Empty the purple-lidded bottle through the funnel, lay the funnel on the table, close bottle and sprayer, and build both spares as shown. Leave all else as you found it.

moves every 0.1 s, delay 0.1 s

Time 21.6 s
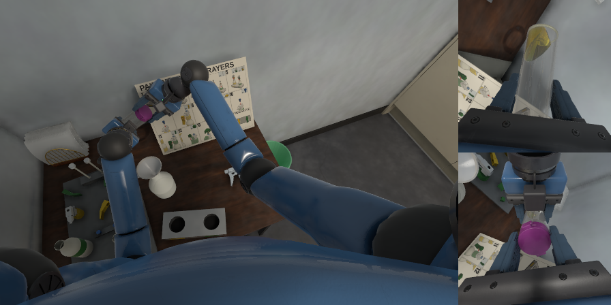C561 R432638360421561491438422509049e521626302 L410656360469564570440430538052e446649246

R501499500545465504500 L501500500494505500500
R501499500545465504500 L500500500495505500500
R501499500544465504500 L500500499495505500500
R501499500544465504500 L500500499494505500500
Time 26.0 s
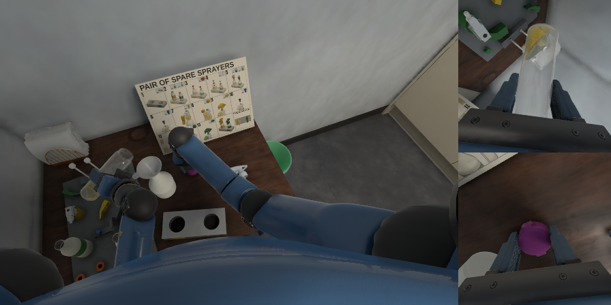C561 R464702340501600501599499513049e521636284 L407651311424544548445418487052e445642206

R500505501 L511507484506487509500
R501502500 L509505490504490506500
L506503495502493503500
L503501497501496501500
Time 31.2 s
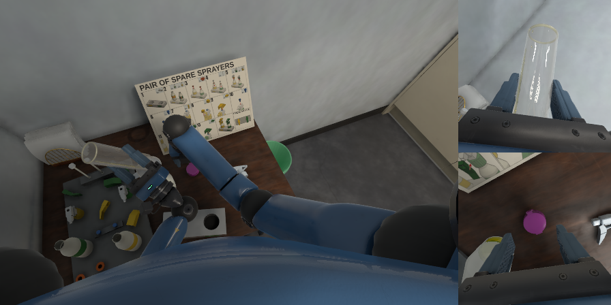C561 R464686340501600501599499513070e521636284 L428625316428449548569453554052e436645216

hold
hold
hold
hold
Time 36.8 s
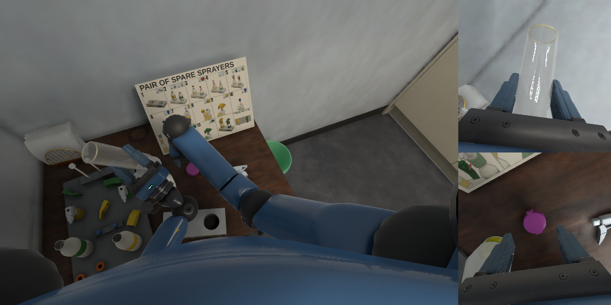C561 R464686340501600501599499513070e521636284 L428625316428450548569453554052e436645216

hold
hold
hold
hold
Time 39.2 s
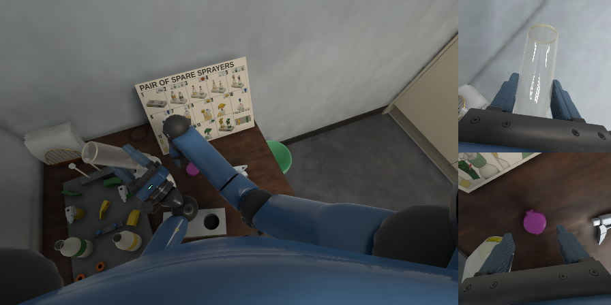C561 R464686340501600501599499513070e521636284 L428625316428450548569453554052e436645216

hold
hold
hold
hold
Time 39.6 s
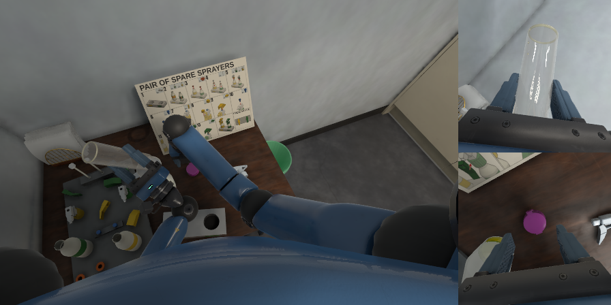C561 R464686340501600501599499513070e521636284 L428625316428450548569453554052e436645216

hold
hold
hold
hold
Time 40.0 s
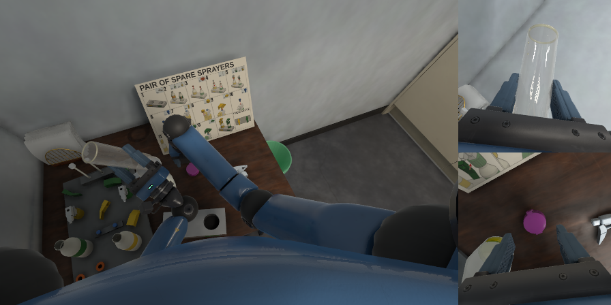C561 R464686340501600501599499513070e521636284 L428625316428450548569453554052e436645216

hold
hold
hold
hold
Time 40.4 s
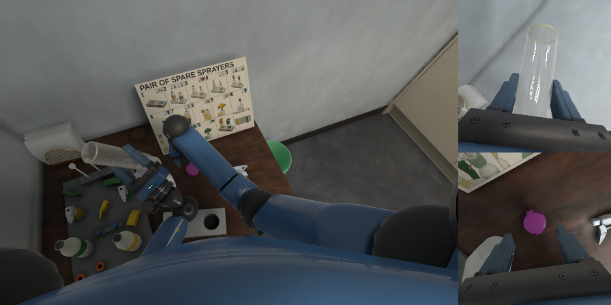C561 R464686340501600501599499513070e521636284 L428625316428450548569453554052e436645216

hold
hold
hold
hold
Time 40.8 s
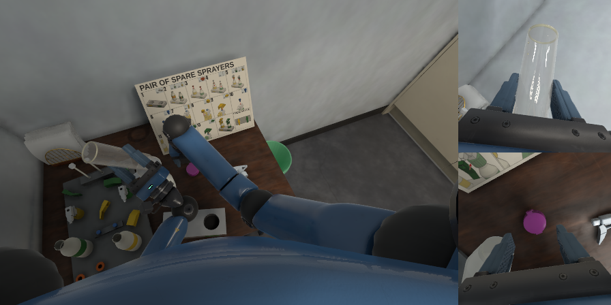C561 R464686340501600501599499513070e521636284 L428625316428450548569453554052e436645216

hold
hold
hold
hold
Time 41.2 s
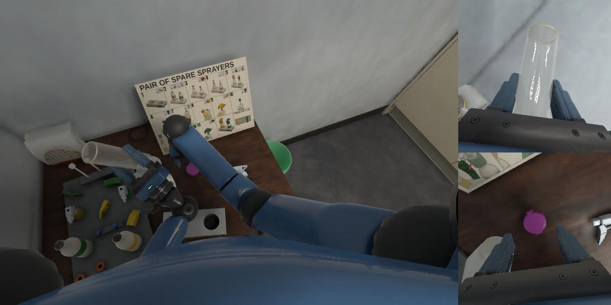C561 R464686340501600501599499513070e521636284 L428625316428450548569453554052e436645216

hold
hold
hold
hold
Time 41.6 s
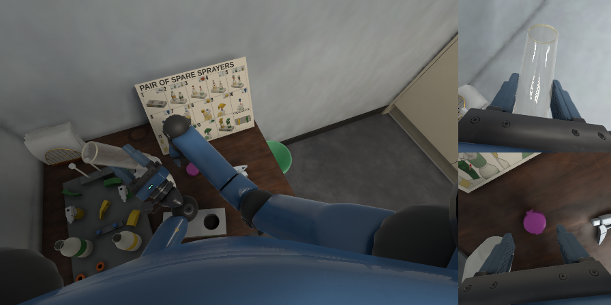C561 R464686340501600501599499513070e521636284 L428625316428450548569453554052e436645216

hold
hold
L497502497502500497500
R500499500500501500505 L492504494505500493500
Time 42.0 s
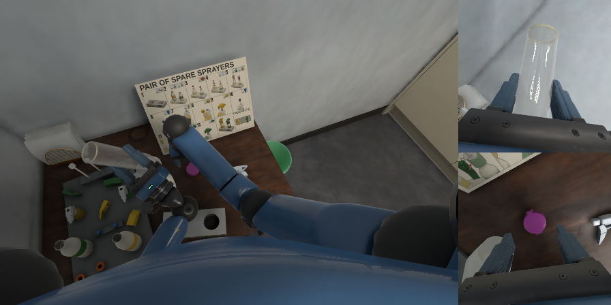C561 R464686340501600501599499513070e521636284 L428625316428450548569452554052e436645216

R500497498500505502500 L487507490510500486500
R499493496500510504509 L482512486515500480500
R497487491500517506500 L479518484519500475500
R496481487500525509517 L477522483521500472500
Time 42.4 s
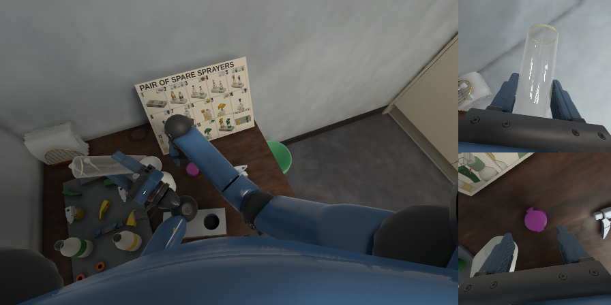C561 R464684339497600501600503502077e522637283 L421629311417461540555428542052e436645216

R496474483498532512500 L479525484521499470500
R496468482496536514506 L483526486521499470500
R497464481495537515500 L488527490522500470500
R497463480493537516500 L491526494522500470500
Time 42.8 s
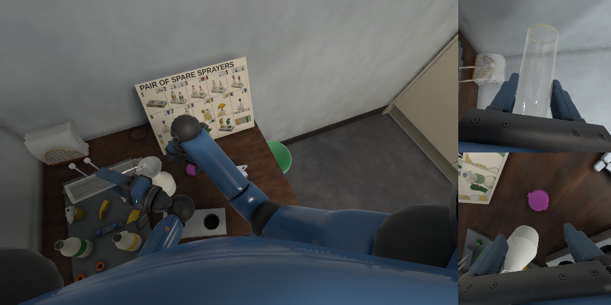C561 R462672331479598504586520454093e528641278 L413640305406489531516402514052e435644214

R495461479491537516500 L494524497520501470500
R493461480490537516500 L497521501517504472500
R491464481490536517500 L497515507511508476500
R489468482490535519500 L495508512505511479500
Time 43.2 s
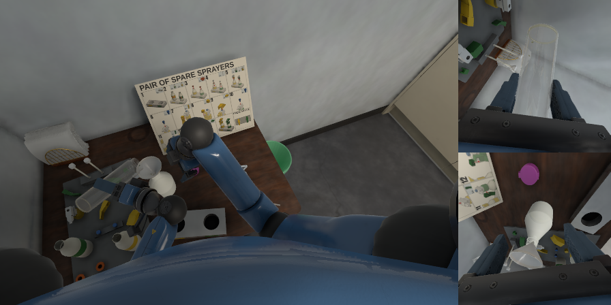C561 R460655322459591509541528413093e533644272 L410651304409521536473405486052e435643210

R486474485488534520500 L492500516500514484500
R486480489487533520500 L489493520496516489500
R487487493487528519500 L486488523495515493500
R488494496488523517500 L484485526495514494500
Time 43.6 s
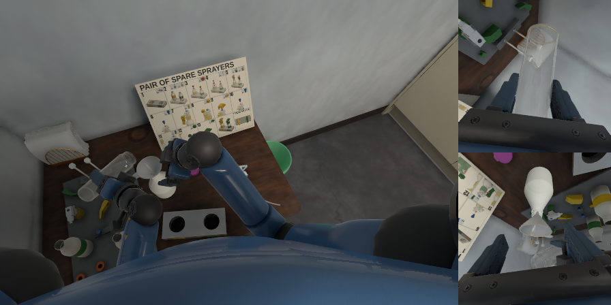C561 R454644317441578520486515402093e537646266 L406650312425541552450414495052e443641203

R491498499491516513500 L483484531494514494500
R495500501494510508500 L483483535493516495500
R498501501497505504500 L487485540491521494500
R499500500 L495488542489525493500
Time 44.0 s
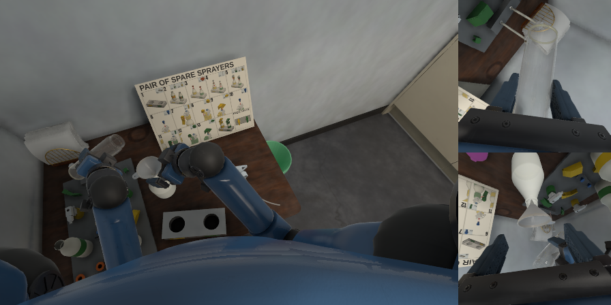C561 R451643316434571525464499407093e541648262 L399644326443553563443419516052e453646216

L507493542488530494500
L517499539486535495500
L525504534484537496500
R500500500 L530506529483538498500
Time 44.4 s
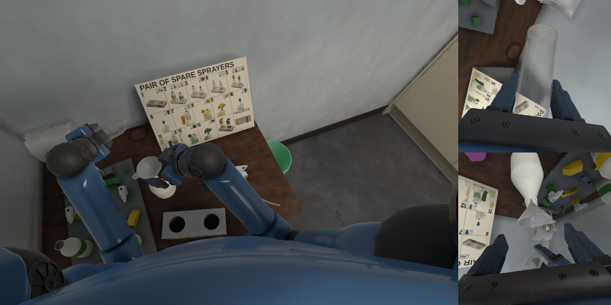C561 R451643316433570525464499407093e542648261 L403642344480570569454431556052e446649243

L529506524485534500500
L524504518487529501500
L516502512490521501500
L509500507494513501500
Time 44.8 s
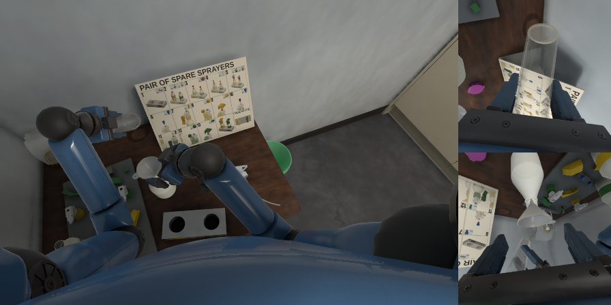C561 R451643316433570525464499407093e542648261 L414644353510583554488447584052e436645263

L504500503497506500500
hold
L500499499500500500500
hold
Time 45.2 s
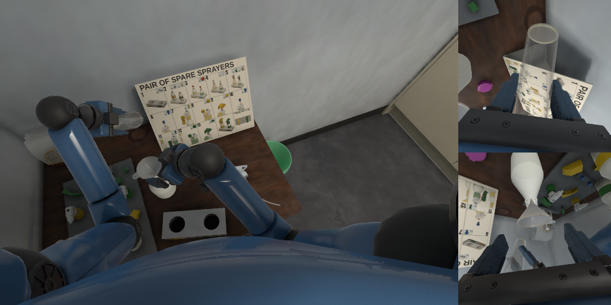C561 R451643316433570525464499407093e542648262 L415644355515585550495450587052e434643269

L500500500
hold
R499501500
R497503501
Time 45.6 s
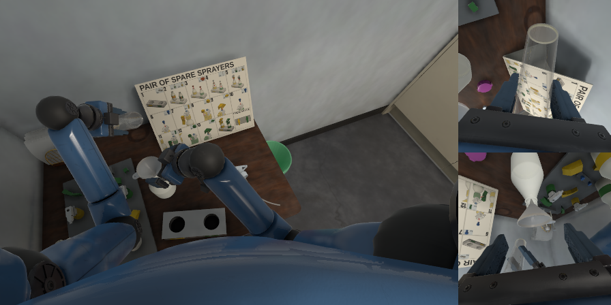C561 R451643316433570525464499407093e542648261 L415645355515585550495450587052e434643269

R494506502
R490509504
R486513506
R484516507
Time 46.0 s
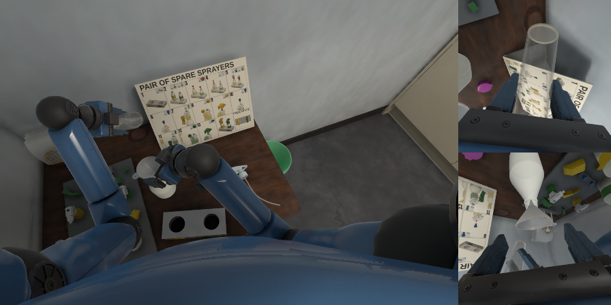C561 R447647317433570525464499407093e541648262 L415644355515585550495450587052e434643269

R484518507
R484517506
R485515505
R488512504
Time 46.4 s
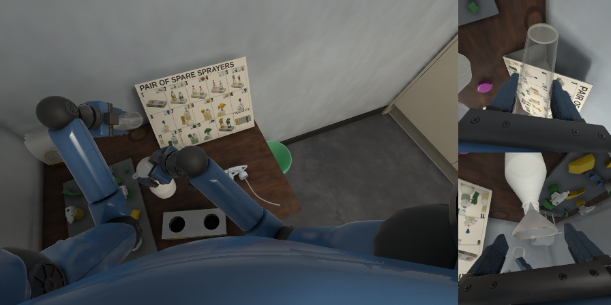C561 R440655320433570525464499407093e538647263 L415645355515585550495450587052e434643269

R492509503
R495505502
R497503501
R499501500
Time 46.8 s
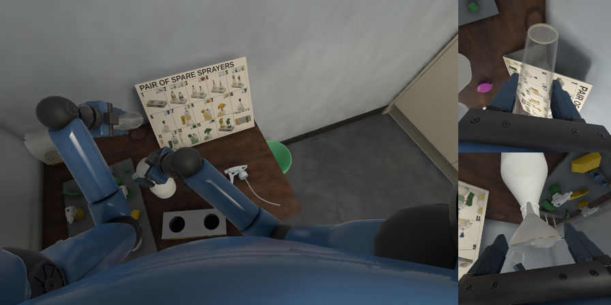C561 R436658321433570525464499407093e536646264 L415645355515585550495450587052e434643269

hold
R501499500500499500476
hold
R500499500500500500500
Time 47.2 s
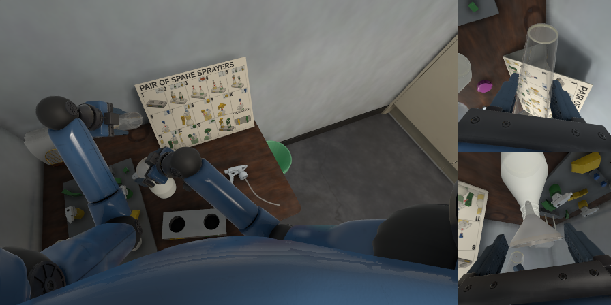C561 R436658322433570524465499406093e536646265 L415645355515585550495450587052e434643269

hold
hold
hold
hold
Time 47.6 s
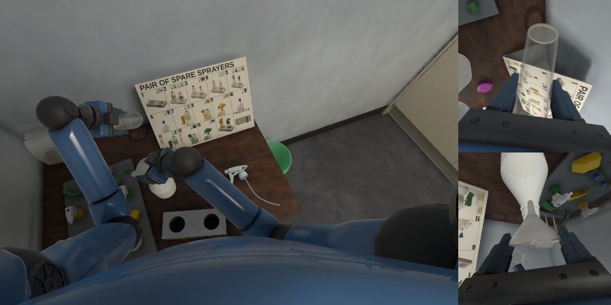C561 R436658322433570524464499407073e536646265 L415645355515585550495450587052e434643269

R500500500500500500494
hold
hold
hold
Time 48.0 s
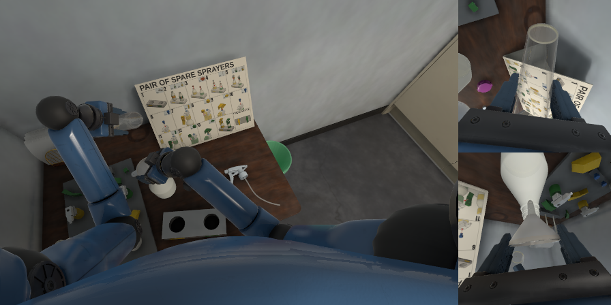C561 R436658322433570524464499407073e536646265 L415645355515585550495450587052e434643269

hold
hold
R500497500
R500493500
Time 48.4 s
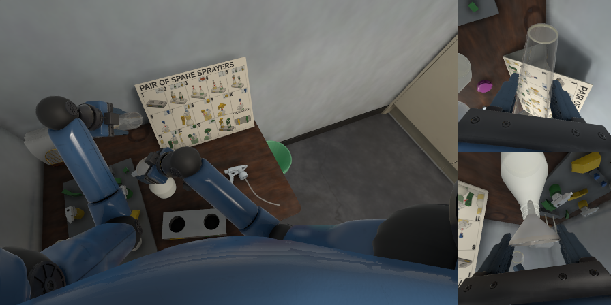C561 R436658322433571524464499407072e536646265 L415645355515585550495450587052e434643269

R499487500
R500483501501499498500
R506483506503495494500
R514486512505491489500
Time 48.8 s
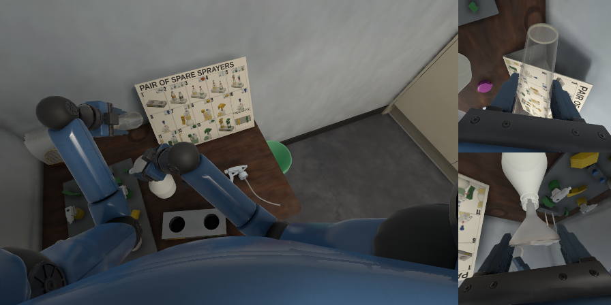C561 R437651323435572524467502405072e533645267 L415644355515585550495450587052e434643269

R526496519507486483500
R537505526509482479500
R545516531509479477500
R549525534509477475500
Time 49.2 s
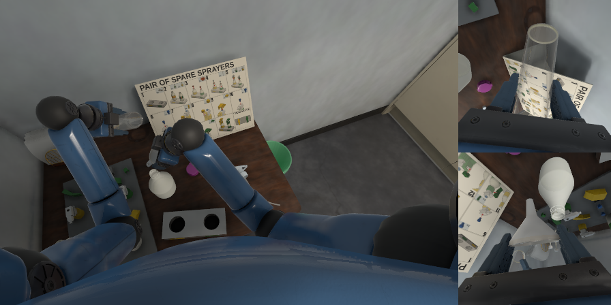C561 R449652332450584520491518402072e530643273 L415645355515585550495450587052e434643269

R549531534509476474500
R548537531509476473500
R544543528508475472500
R539547524506474472500
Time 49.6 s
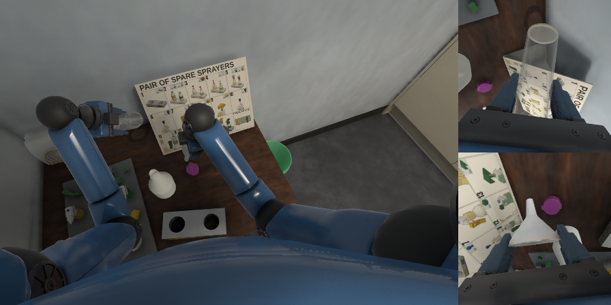C561 R470667346478596518536525410072e531642279 L415645355515585550495450587052e434643269

R532548519504475473500
R525547514503476474500
R516540509501481479500
R509532505500487485500
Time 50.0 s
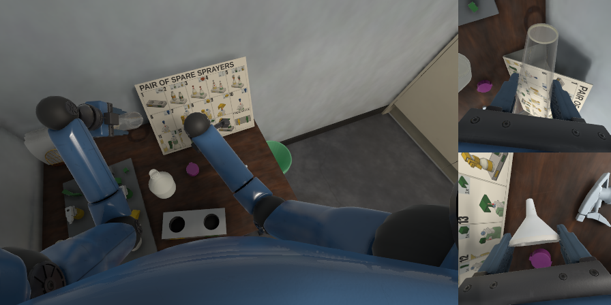C561 R482687354509597521572508431072e529640281 L415645355515585550495450587052e434643269

R504523501500492492500
R502516500
R501512500
R500510499
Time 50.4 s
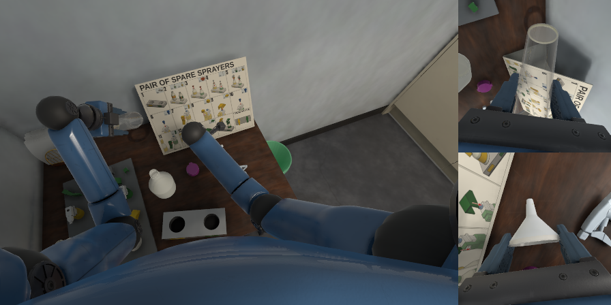C561 R484696355517596522579500439072e527639282 L415645355515585550495450587052e434643269

R500507499
R500504500
hold
hold
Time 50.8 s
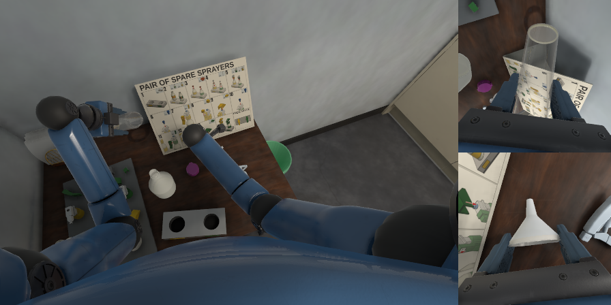C561 R484699355517596522579500439072e527639283 L415644355515585550495450587052e434643269

hold
R500500500
hold
hold
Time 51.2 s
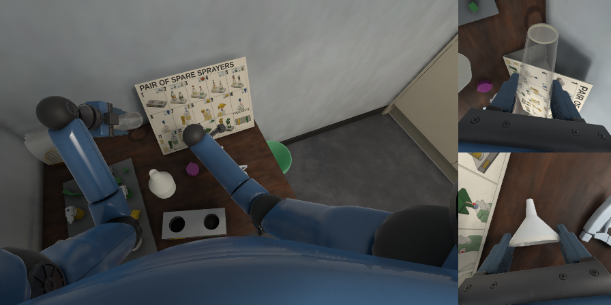C561 R484699355517596522579500439072e527639282 L415645355515585550495450587052e434643269

hold
hold
hold
hold
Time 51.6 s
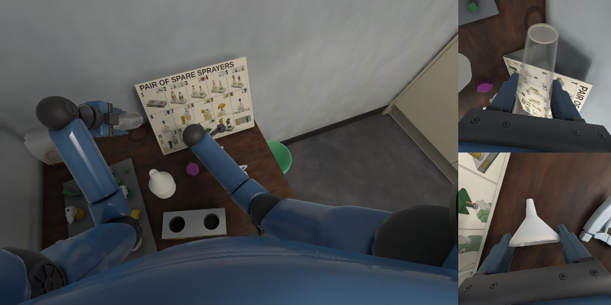C561 R484699355517596522579500439072e527640282 L415644355515585550495450587052e434643269

hold
R500500500500500500522
hold
hold
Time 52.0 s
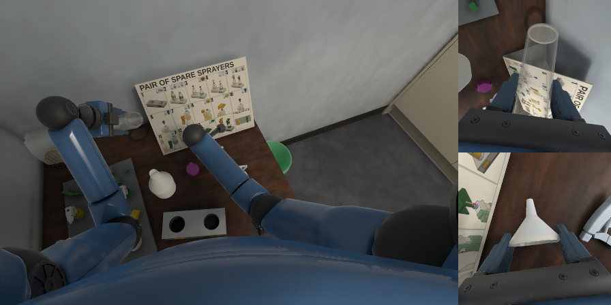C561 R484699355517596522579500439072e527640282 L415644355515585550495450587052e434643269

hold
hold
hold
R500499499
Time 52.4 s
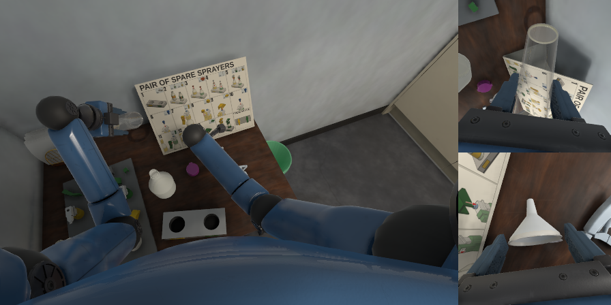C561 R484699355517596522579500439094e527640282 L415645355515585550495450587052e434643269

R499498499
R499495499
R498488497
R496482495500499500500
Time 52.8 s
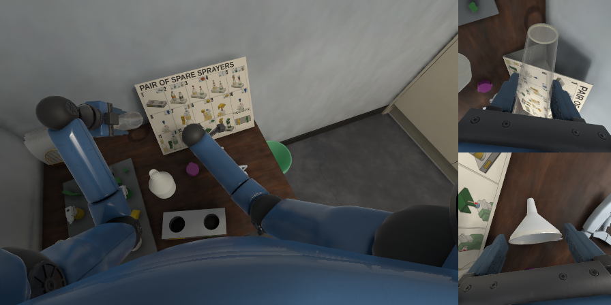C561 R484697354517596522579500438094e527640282 L415645355515585550495450587052e434643269

R492477493499496500500
R488475489496492501488
R479480484492485503500
R470489479489478504478
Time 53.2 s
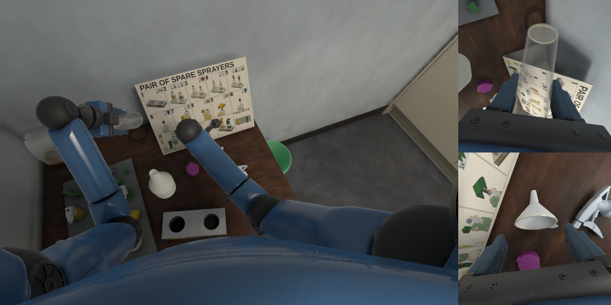C561 R479687350514597519584499446094e527640281 L415645355515585550495450587052e434643269

R467502477487473505500
R470511479487473506474
R479514486490480505500
R488512492494488503500
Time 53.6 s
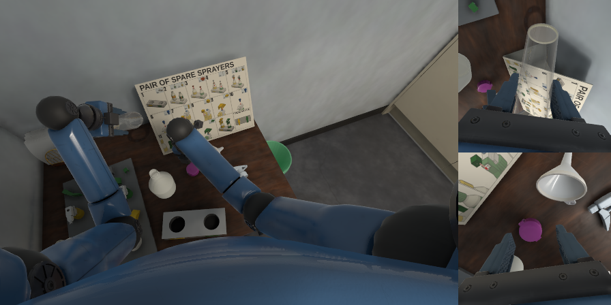C561 R466689341502600504598499482068e523638283 L415645355515585550495450587052e434643269

R495507496497494502500
hold
hold
R500502500
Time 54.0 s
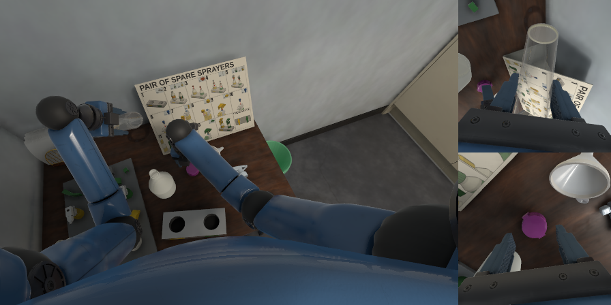C561 R464691340500600500600500490068e522637284 L415645355515585550495450587052e434643269

R500506500
R500511500
R500515500
R500518500
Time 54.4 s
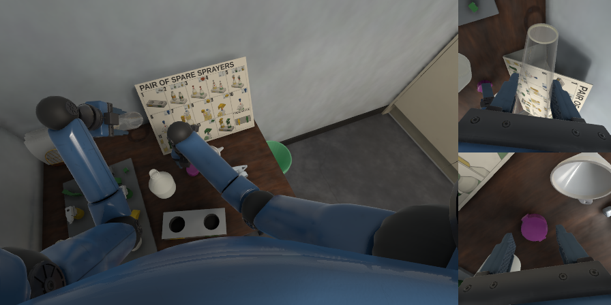C561 R464696340500600500599500490068e522637284 L415645355515585550495450587052e434643269

R500518500
R500515500
R500511500500500500500
R500507500
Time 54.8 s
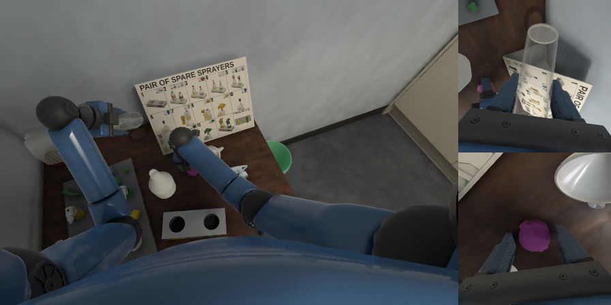C561 R464702340500600500599500490068e521637284 L415645355515585550495450587052e434643269

R500503500
hold
hold
R501500500500500500460
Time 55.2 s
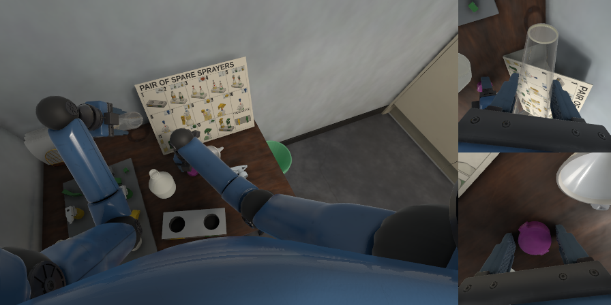C561 R464704340500600500599500490068e521636284 L415645355515585550495450587052e434643269

R501500500500500500460
R500500500500500500460
hold
R500500499500500500460
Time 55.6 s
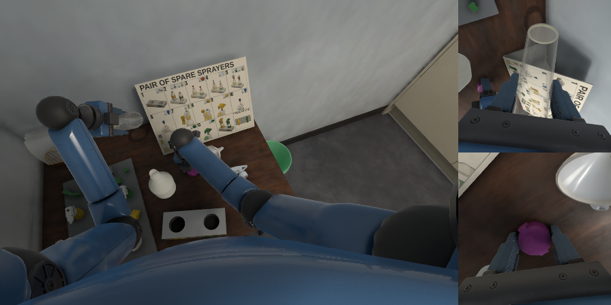C561 R464704340500600500599500490049e521636284 L415645355515585550495450587052e434643269

R500500499500500500490
R500500500500500500490
R500500500500500500490
hold
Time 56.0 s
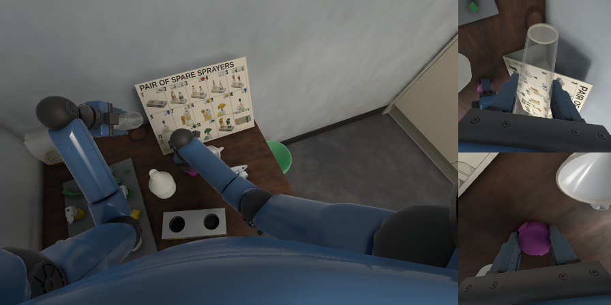C561 R464704340500600500599500490049e521636284 L415644355515585550495450587052e434643269

hold
hold
hold
hold
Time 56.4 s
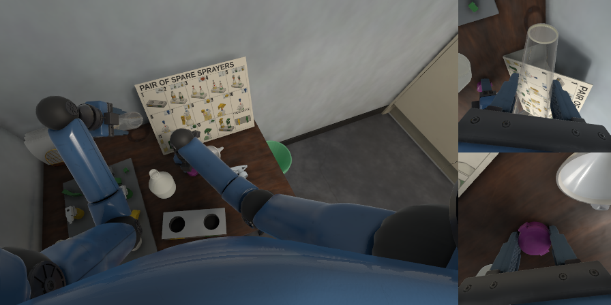C561 R464704340500600500599500490048e521636284 L415645355515585550495450587052e434643269

hold
hold
hold
R500497500
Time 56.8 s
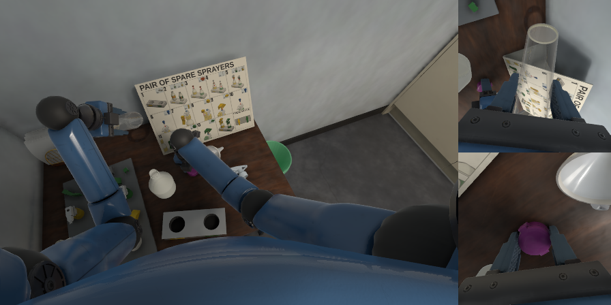C561 R464704340500600500599500490048e521636284 L415645355515585550495450587052e434643269

R500491500500499500500
R499482500501497502500
R499473501503495505500
R498463501505492509500
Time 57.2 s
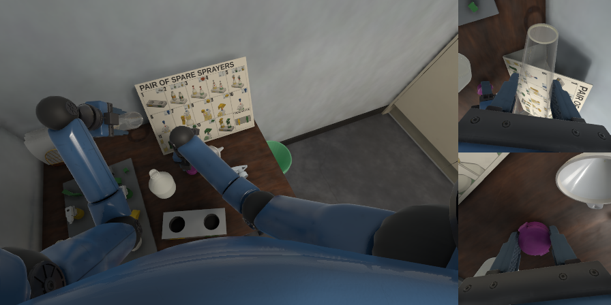C561 R464698340497600501600503493048e522637283 L415645355515585550495450587052e434643269

R497455501507489512500
R495448502509487514500
R493442503511485515500
R490438503512484516500
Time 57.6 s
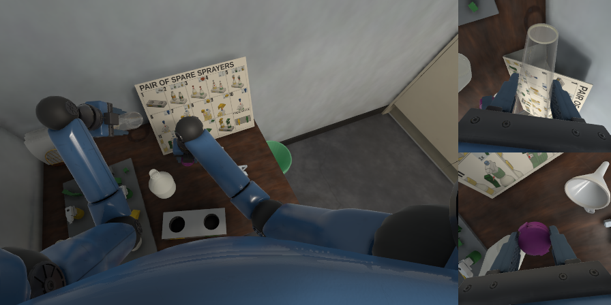C561 R462677341478597511597521511049e528641279 L415644355515585550495450587052e434643269

R488437502513484516500
R484436501514485515500
R480436501515485513500
R476437501517485512500
